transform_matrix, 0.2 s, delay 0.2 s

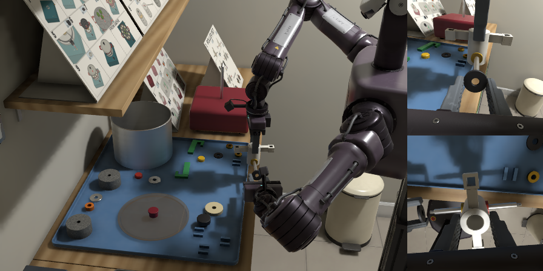R 402 -61 133, 0 0 -100, 37 -93 0, 41. L 363 38 82, 38 -90 -20, -92 -39 0, 32. Base. Camera 99 1273 1008, 29 -80 -52, -94 -34 1
right matrix: 0.930 0.367 -0.004 0.402 0.367 -0.930 0.003 -0.061 -0.003 -0.004 -1.000 0.133; gripper: 0.041
left matrix: 0.076 -0.921 0.382 0.363 -0.189 -0.390 -0.901 0.038 0.979 -0.004 -0.204 0.082; gripper: 0.032
base: 0.000 0.000 0.000

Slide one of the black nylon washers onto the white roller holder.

right matrix: 0.930 0.367 -0.004 0.402 0.367 -0.930 0.003 -0.061 -0.002 -0.004 -1.000 0.134; gripper: 0.031
left matrix: 0.061 -0.923 0.379 0.366 -0.168 -0.384 -0.908 0.030 0.984 -0.008 -0.179 0.081; gripper: 0.000
